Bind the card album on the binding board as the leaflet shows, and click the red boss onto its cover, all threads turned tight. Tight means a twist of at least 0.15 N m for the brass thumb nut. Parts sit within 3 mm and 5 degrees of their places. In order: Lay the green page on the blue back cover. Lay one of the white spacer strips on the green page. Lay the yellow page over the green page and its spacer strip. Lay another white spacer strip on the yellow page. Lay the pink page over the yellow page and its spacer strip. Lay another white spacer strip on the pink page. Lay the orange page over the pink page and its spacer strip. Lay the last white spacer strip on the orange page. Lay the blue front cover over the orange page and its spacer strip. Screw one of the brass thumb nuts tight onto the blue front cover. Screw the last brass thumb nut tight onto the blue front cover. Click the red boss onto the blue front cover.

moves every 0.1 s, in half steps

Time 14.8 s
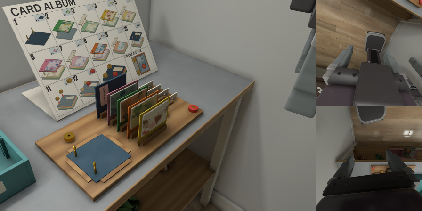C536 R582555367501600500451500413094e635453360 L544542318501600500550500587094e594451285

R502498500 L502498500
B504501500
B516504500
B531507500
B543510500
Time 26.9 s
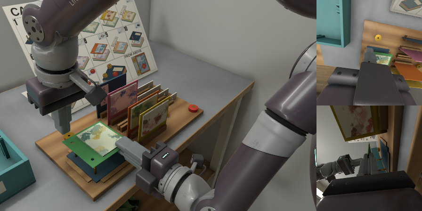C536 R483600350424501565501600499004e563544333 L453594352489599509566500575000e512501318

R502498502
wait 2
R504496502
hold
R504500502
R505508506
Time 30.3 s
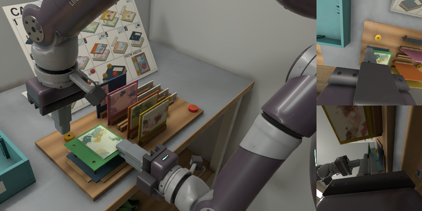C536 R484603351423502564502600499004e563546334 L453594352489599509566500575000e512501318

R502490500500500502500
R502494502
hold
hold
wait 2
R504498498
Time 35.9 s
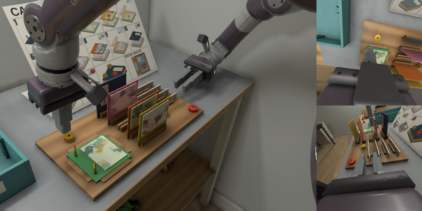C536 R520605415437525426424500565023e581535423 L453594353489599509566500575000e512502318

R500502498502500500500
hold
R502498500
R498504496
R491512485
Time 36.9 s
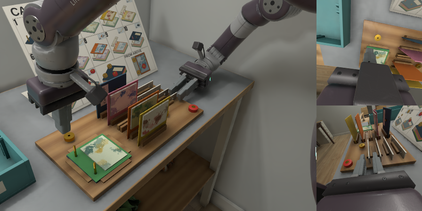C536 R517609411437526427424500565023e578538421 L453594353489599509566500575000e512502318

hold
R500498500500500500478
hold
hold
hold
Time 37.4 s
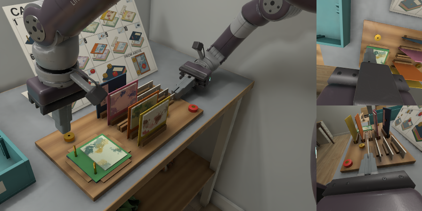C536 R517609411437526427424500565002e578538421 L453594353489599509566500575000e512502318

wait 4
R500498496
hold
R500498496
hold
hold
R502490498
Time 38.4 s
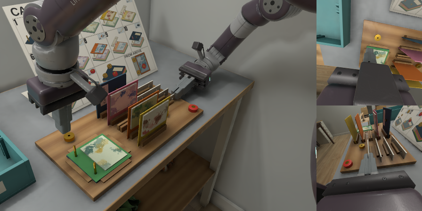C536 R516609410437526427424500565002e578538421 L453594353489599509566500575000e512502318

R502478498
R502456498498502500500
R502434496494506498500
R503422492485518493500
R501420486473530488500
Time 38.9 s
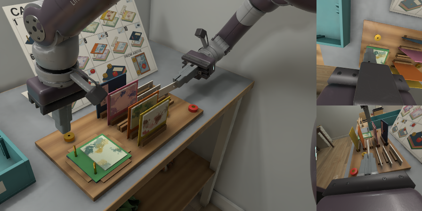C536 R516596410433524430429505570002e581526418 L453594353489599509566500575000e512502318

R498428480463540485500
R492438473459544485500
R485452461455546486500
R478466450453546486500
R472474444451546488500
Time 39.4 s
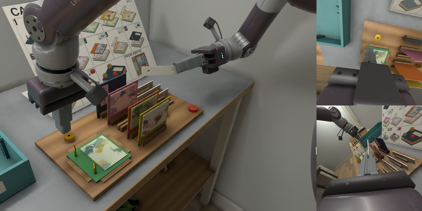C536 R513581402411514456465544583002e584510406 L454594353489599509566500575000e512502318

R471476441451546490500
R469482437450546494500
R465488435452544500500
R463494433452544502500
R461498431450544504500
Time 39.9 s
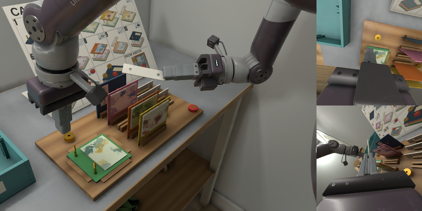C536 R504578385401507491500579561002e577507384 L453594353489599509566500575000e512502318

R460500425451544508500
R460502419453546512500
R457506410455546516500
R458510402456544519500
R460520400461538517500
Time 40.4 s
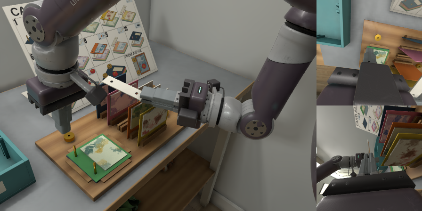C536 R492580363405499532506598521002e569515351 L453594352489599509566500575000e512502318

R462534403465530511500
R465554411471516506500
R464570421480500500500
R454572442488494497500
R447564462494494498500
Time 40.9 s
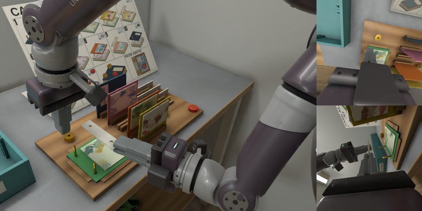C536 R482595341410504544503600498002e564533334 L453594352489599509566500575000e512502318

R457542481
R472520494
hold
hold
hold
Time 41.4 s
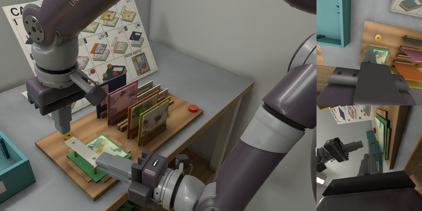C536 R475601338409505542504600497002e561541333 L453594352489599509566500575000e512502318

R500498502
hold
R500502502
R500504502
R500502502
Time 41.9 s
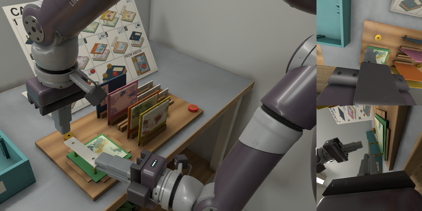C536 R474602338410505542504600497002e561542333 L453594352489599509566500575000e512502318

hold
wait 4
R504498502
hold
hold
hold
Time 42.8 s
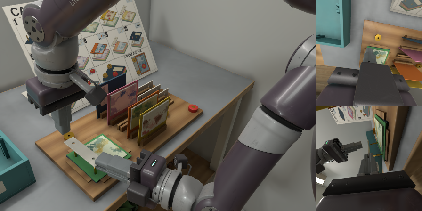C536 R474602339409505542504600497002e561542334 L453594352489599509566500575000e512502318

R504500500500502500500
hold
R504500498
R502500500
R502502500
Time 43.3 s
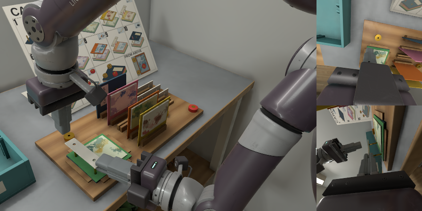C536 R475603338410505543504600497002e561543333 L453594352489599509566500575000e512502318

R502504500
R502506500
R502510502
R502512502502500494500
R502512500505498488500
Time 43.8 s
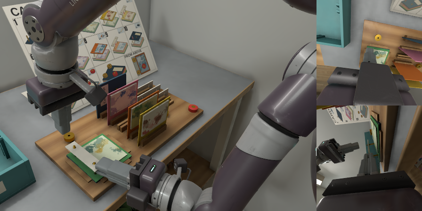C536 R475606338410507543507600498002e561545333 L453594352489599509566500575000e512502318

R504514500505498486500
R504514500505498486500
hold
hold
hold
R502498500500500500510
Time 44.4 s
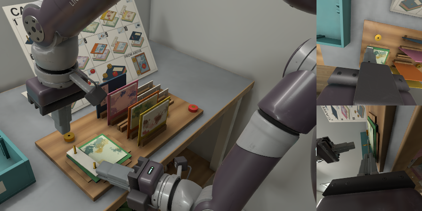C536 R475608338410512542514599501002e560543333 L453594352489599509566500575000e512502318

R502498500500500500506
hold
hold
hold
R504498500
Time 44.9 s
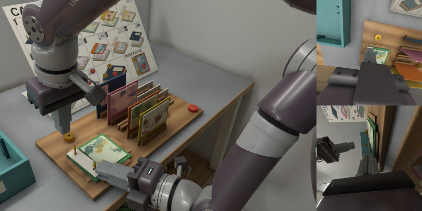C536 R475608338410512542514599501007e560543333 L453594352489599509566500575000e512502318

R512496495
R521492486502500500500
R531474486506498502520
R541446495512494505500
R551428514520488506500
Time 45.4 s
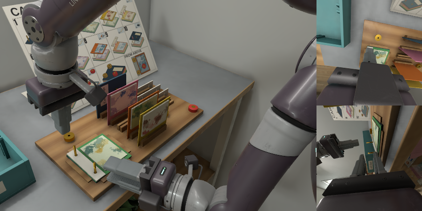C536 R481603336409509540513599506027e563537331 L453594352489599509566500575000e512502318

R559422537528482502500
R566424557534480501500
R571432570538478499500
R568444576544474500500
R564454577548468500500
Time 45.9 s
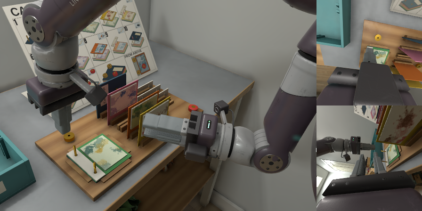C536 R498584350402500521509592539027e570517345 L453594352489599509566500575000e512502318

R560464577550462498500
R556472577552458498500e512470631 Le500504500
R552482572552456504500e521488642
R545494564551456510500e523504640
R538502557549456514500
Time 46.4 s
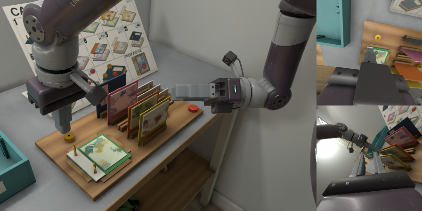C536 R511579369402498482485564575027e574511378 L453594353489599509566500575000e512502318

R534508555549454516500e518510572 Le496496504
R530516551549454516500e530522599
R524524546547452518500
R507536537544452522500
R486546523542454527500
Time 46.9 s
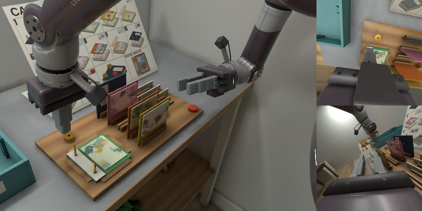C536 R517584381419498442443524579027e579518402 L454594353489599509566500575000e512502318

R477550510534460525500
R480540504525470518500
R490524501515484511500
R498508498506494504500
hold
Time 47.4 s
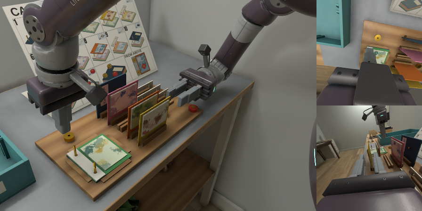C536 R513593382435500424424499565027e574531407 L453594353489599509566500575000e512502318

hold
hold
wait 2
R500498498
hold
hold
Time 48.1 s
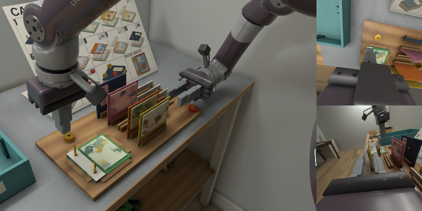C536 R512593382435500424424500565027e573531407 L453594353489599509566500575000e512502318

hold
R495498492
R487500485
R482500478
R482500478
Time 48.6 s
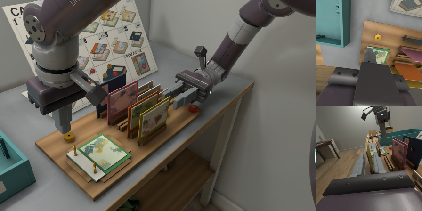C536 R509593379435500424424500565027e572531405 L453594353489599509566500575000e512502318

R485498481
R491498485
R497498492
R500498498
hold
R502498500500500500473
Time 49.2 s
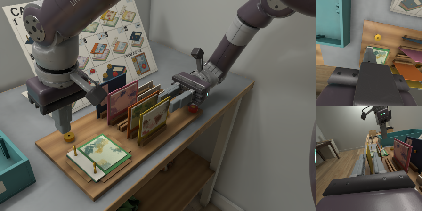C536 R507593377435500424424500565027e570531403 L453594353489599509566500575000e512502318

hold
hold
R500498500
hold
hold
R500490500
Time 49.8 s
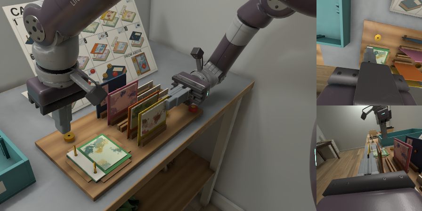C536 R507593376435500424424500565004e570531403 L453594353489599509566500575000e512502318

R500478500
R502454500
R502428498
R502404498
R502390498498502500500
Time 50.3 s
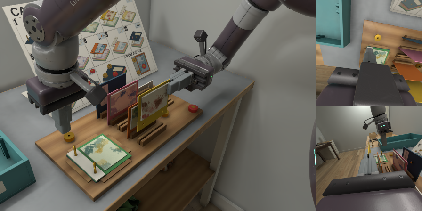C536 R507579377435501424424500565004e574518401 L453594353489599509566500575000e512502318

R496406500490512495500
R488434503479522488500
R479466508469536481500
R473488512464546475500
R473500512460550475500
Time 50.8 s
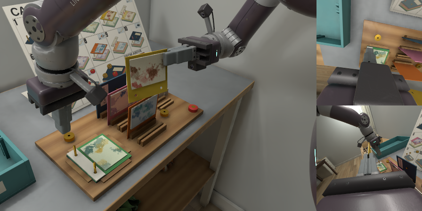C536 R502564379417498444445524580004e579505393 L453594353489599509566500575000e512502318

R475504510456548478500
R477510506453548482500
R480514504451548486500
R482516501449546490500
R484518497448546494500
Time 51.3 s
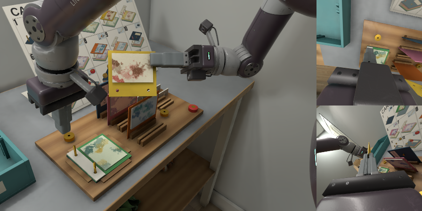C536 R496567381401497486487565575004e577504381 L453594353489599509566500575000e512502318

R485520491448546498500
R485524483448546502500
R488526473447546508500
R489526465449544512500
R492528455453542514500
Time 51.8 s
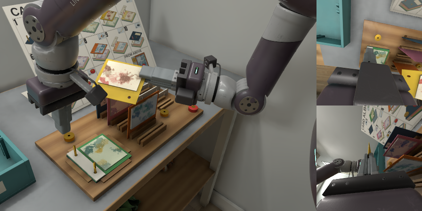C536 R492574376404497529508593536004e570510362 L453594352489599509566500575000e512502318

R495532443457540515500
R500534420463538515500
R504538402469534514500
R501552408477526510500
R494568429483518507500
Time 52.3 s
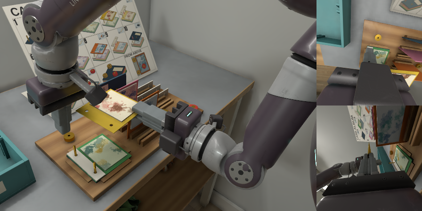C536 R491584355420499560502600504004e567524337 L453594352489599509566500575000e512502318

R481582460490510503500
R471584486496504500500
R472560504
R477530510
R489508509500500500500
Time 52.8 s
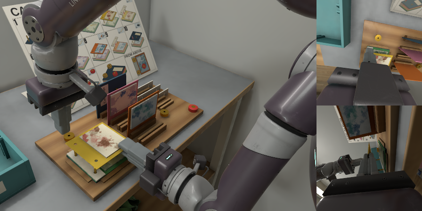C536 R484602350423501564501600500004e562543333 L453594352489599509566500575000e512502318

R498500506
hold
hold
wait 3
R504498502
hold
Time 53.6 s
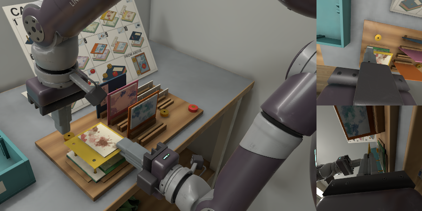C536 R484602351423501564501600500004e561544333 L453594352489599509566500575000e512502318

hold
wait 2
R502500502
R502502502
R502502502
R502504500
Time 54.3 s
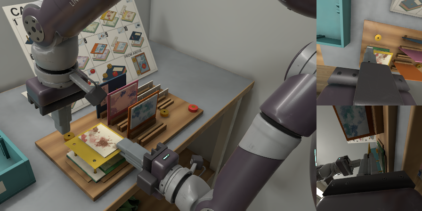C536 R484603351423501564501600500004e561545333 L453594352489599509566500575000e512502318

R502504500
R504506500500500496500
R504506500501500492500
R502508500501500490500
R502508502503500490500
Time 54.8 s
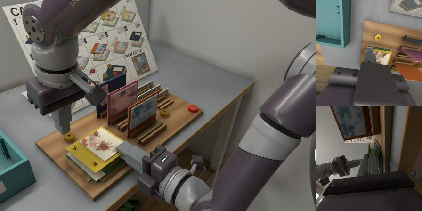C536 R484605351424505564507600500004e561545333 L453594352489599509566500575000e512502318

R502506502503500490500
R502506500501500490500
R502504500500500494500
R502500500
hold
hold
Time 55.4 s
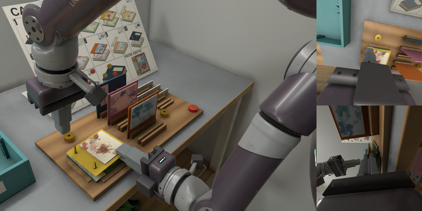C536 R484607351424508564512599502004e561544333 L453594352489599509566500575000e512502318

R502498502500500500510
R502498502500500500506
hold
hold
hold
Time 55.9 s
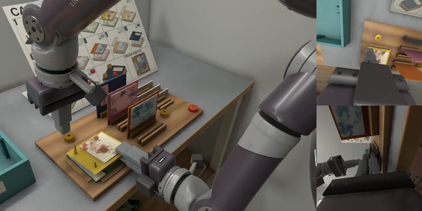C536 R484607351424508564512599502010e561544333 L453594352489599509566500575000e512502318

R504498498
R508496495
R519492489
R529484484502496500513
R537456487508488501500
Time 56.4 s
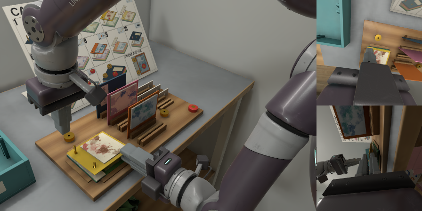C536 R487605349423508563512599502018e563541331 L453594352489599509566500575000e512502318

R544430498518480501500
R545416512528470496500
R542416523537460491500
R541428535545454490500
R543442544549452490500e523438582 Le502502500
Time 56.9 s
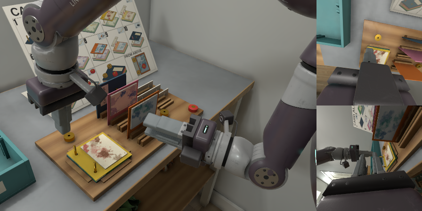C536 R498586352407500537513594533023e570520340 L453594352489599509566500575000e512502318

R544456552549452492500
R547470562548450496500
R549482570548448496500
R548490578548450496500
R543504590548452498500
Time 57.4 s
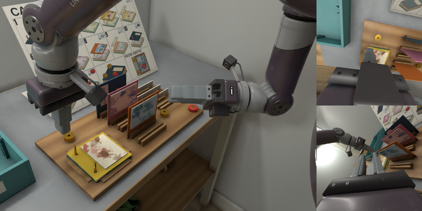C536 R510579369400501491494570571023e573510373 L453594352489599509566500575000e512502318

R538516599548454500500
R536524607548454500500
R533528611548454500500
R525534612548456502500
R511542609548456504500
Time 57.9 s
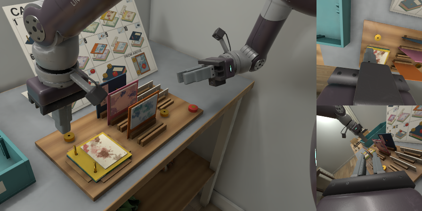C536 R518585396413511452459535584023e584513407 L453594353489599509566500575000e512502318

R495548608546454508500
R488552603541456509500
R483558581533462509500
R486558555527470508500
R488550527517482507500
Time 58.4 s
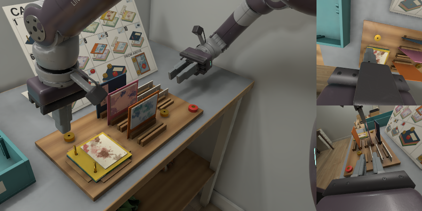C536 R515600419435525428427504568023e580533424 L453594353489599509566500575000e512502318

R491536507509490507500
R496518498
hold
hold
hold
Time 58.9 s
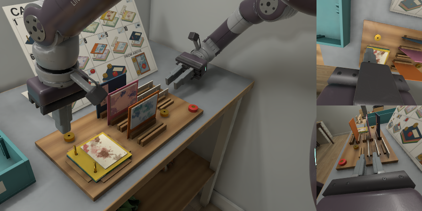C536 R514605420437526427424499565023e578540425 L454594353489599509566500575000e512502318

hold
hold
R498498496
hold
hold
hold
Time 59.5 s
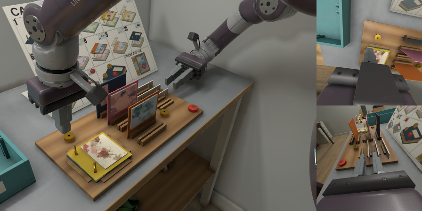C536 R513605420437526427424499565023e578540425 L453594353489599509566500575000e512502318

R497508490
R489518481
R486516479
R487508481
R493502487
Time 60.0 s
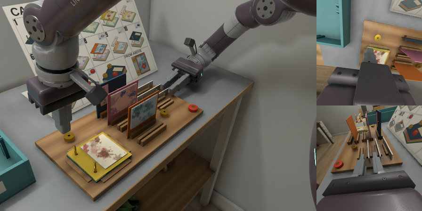C536 R510609416437526427424499565023e576542423 L453594353489599509566500575000e512502318

R498500494
hold
R502498498500500500478
hold
hold
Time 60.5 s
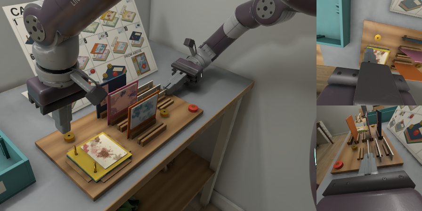C536 R510609416437526427424499565003e576542423 L453594353489599509566500575000e512502318

hold
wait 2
R502490498
R502478498
R502454498498502500500
R502432494494506498500
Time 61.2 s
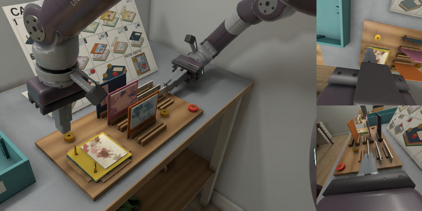C536 R510604416436526427425500566002e576537422 L453594353489599509566500575000e512502318

R505420488485518493500
R505420482473530488500
R506428474463540485500
R501438464457544483500
R492452451453546484500
